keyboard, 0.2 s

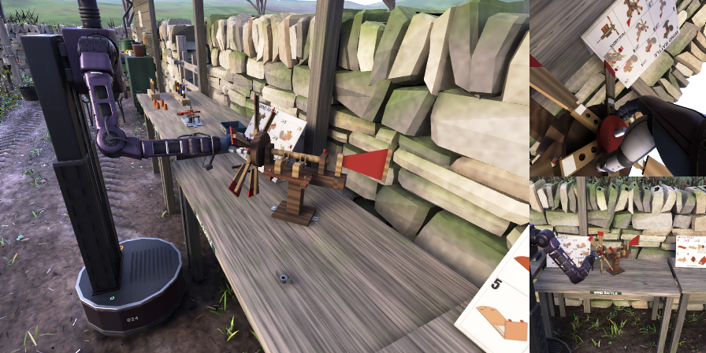R -38 384 1008, 92 -1 -40, 40 -1 92, 68, tips 13 0 105, 20 80 106, 5 81 105, -8 35 50, -18 34 46. Base. Camera 617, 1 44 90, 100 -3 0

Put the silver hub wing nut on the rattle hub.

> x2 index 0 -4 0 middle -1 -4 0 ring 0 0 -1 little -1 1 0
